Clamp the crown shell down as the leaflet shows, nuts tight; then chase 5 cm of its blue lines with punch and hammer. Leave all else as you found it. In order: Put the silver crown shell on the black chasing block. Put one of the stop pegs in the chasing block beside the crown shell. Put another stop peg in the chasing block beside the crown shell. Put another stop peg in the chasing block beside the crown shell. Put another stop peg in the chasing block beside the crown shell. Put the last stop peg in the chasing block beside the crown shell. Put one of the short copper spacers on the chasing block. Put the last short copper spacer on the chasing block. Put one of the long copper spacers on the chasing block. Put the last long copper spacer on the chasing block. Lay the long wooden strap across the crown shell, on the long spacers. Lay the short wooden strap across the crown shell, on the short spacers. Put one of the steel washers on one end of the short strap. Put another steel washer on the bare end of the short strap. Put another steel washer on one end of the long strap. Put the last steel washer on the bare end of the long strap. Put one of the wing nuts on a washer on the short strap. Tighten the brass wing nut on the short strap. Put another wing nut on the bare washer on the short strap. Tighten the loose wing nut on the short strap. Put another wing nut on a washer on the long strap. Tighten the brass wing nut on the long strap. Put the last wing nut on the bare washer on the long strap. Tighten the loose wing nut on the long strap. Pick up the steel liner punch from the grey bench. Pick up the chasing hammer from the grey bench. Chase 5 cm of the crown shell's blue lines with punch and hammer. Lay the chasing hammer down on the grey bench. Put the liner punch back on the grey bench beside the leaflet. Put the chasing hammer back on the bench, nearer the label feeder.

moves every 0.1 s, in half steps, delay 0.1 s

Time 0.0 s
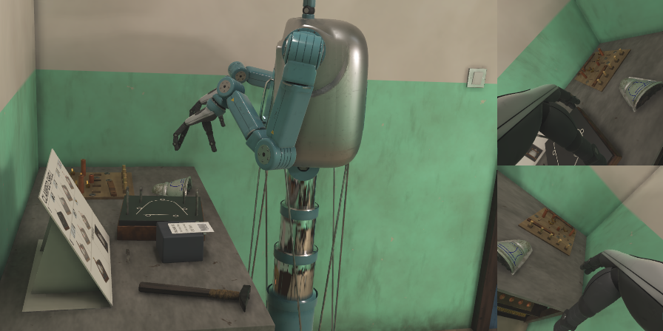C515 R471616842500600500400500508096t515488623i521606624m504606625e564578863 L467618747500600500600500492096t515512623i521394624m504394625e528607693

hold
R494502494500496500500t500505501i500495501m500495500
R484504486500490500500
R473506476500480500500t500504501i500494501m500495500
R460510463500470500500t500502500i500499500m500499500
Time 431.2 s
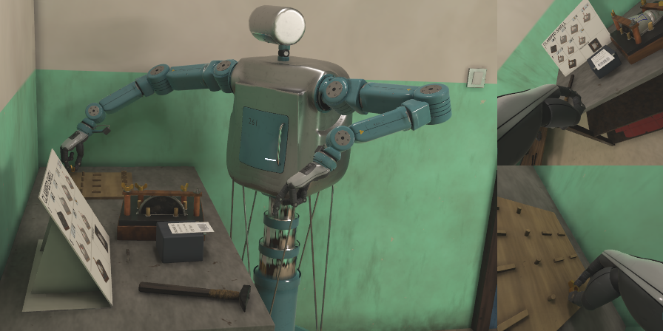C515 R348660820500600500424500435003t515533624i516559625m507544567e426579852 L543635650500600500587500549000t533422595i529390621m505460564e631562677

R504462410500486500500m500500497
R504474398498484499500e480498467
R503478393498484499500
R504476391500482500500
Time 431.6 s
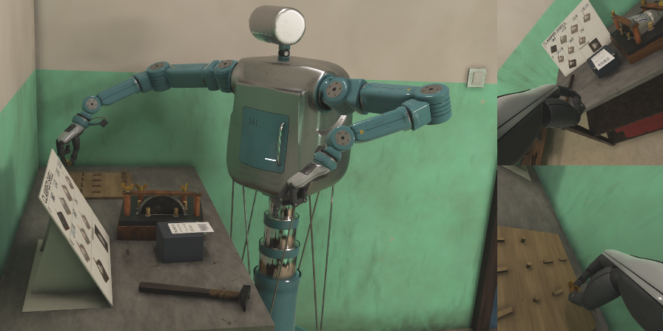C515 R349652802500600500431500428003t515533624i516559625m507544564e424576849 L543635650500600500587500549000t533422595i529390621m505460564e631562677

R505478394500482500500
R507478396500484500500
R511478396500484500500
R519478397500482500500
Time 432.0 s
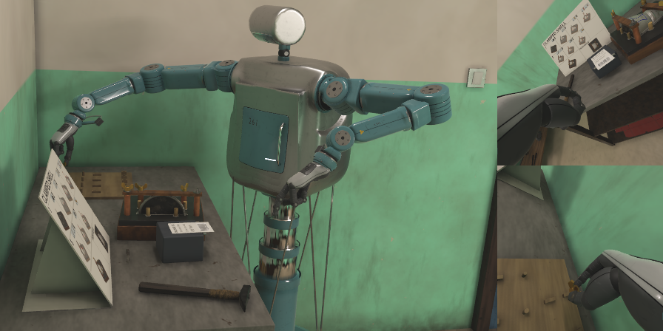C515 R350647782500600500440500420003t515533624i516559625m507544563e419577838 L543635650500600500587500549000t533422595i529390621m505460564e631562677

R527478399500482500500
R536478402500484500500
R546480406500484500500e490488461
R556480412498484499500
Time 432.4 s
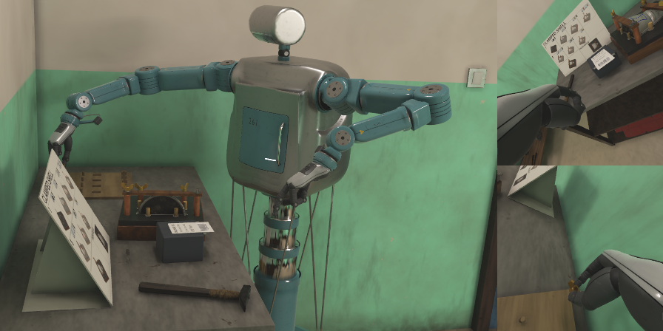C515 R356642758500600500451501413003t515533624i516559625m507544563e416578828 L543635650500600500587500549000t533422595i529390621m505460564e631562677

R565478417498484499500
R573480424500486500500
R579482432500486500500
R587484439500486500500t503511497m500501499e498486489
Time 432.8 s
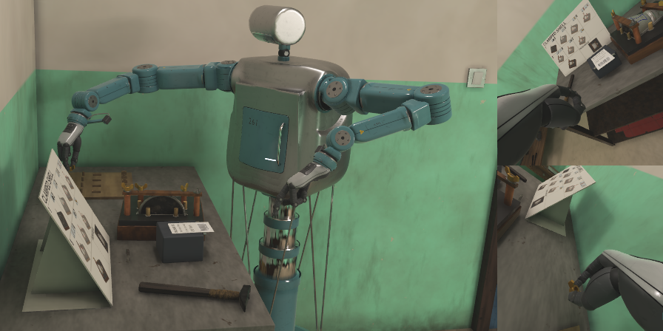C515 R369638740500600500462500408003t515533624i516559625m507544563e415575822 L543635650500600500587500549000t533422595i529390621m505460564e631562677

R592486448500488500500e498484493
R595486453498490499500e498488493
R596486455499490497500
R598486456501490498500
